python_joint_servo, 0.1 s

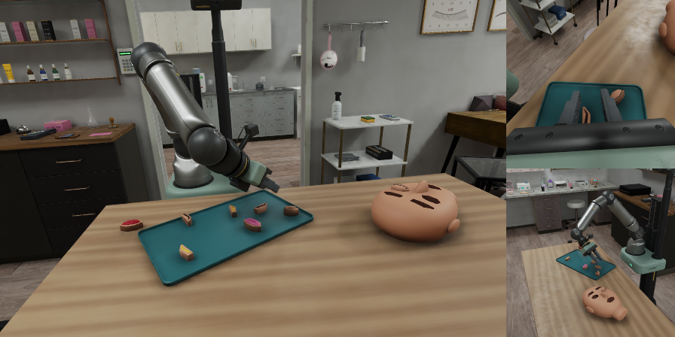R joints 14 36 35 96 -151 -73 -121, 466 244 78, -45 62 -64, 81 59 0, 31. Torso joints 394. Camera 1112 142 363, -94 9 -34, 12 99 -5
arm.servo_j([0.249, 0.623, 0.619, 1.682, -2.637, -1.275, -2.104])
arm.gripper.move(0.031)
torso.move(0.394)

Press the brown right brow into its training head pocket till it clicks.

arm.servo_j([0.241, 0.635, 0.578, 1.688, -2.664, -1.319, -2.180])
torso.move(0.395)
